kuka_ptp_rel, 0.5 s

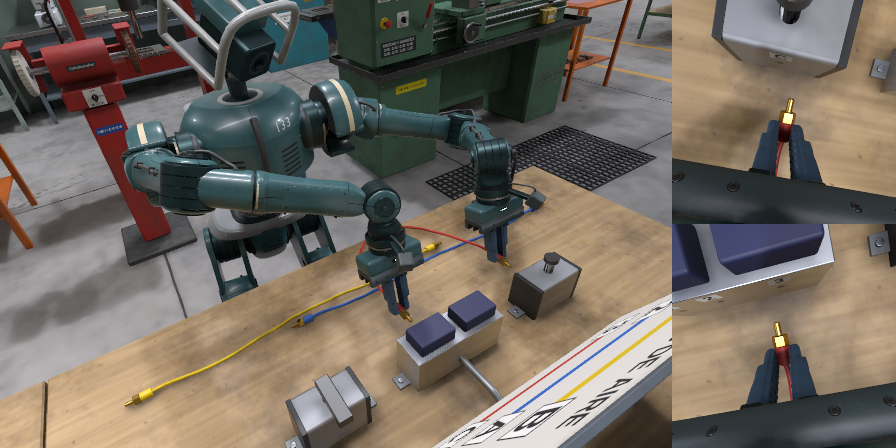R joints 107 -10 -111 70 -81 69 -106, 493 124 53, 26 2 -97, 9 -100 0, 13. L joints 53 67 -42 107 72 -94 36, 471 370 54, 26 1 -97, 8 -100 1, 13. Torso joints 321. Base. Camera 938 -144 632, -75 28 -59, 41 91 -9

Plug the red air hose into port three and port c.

R: PTP_REL {A1 -1.85, A2 0.21, A3 -0.25, A4 -5.10, A5 0.08, A6 0.18, A7 -4.99}
R: GRIP(0.0)
L: PTP_REL {A1 1.47, A2 -2.37, A3 -0.44, A4 -6.75, A5 -1.50, A6 0.31, A7 -4.39}
L: GRIP(0.0)
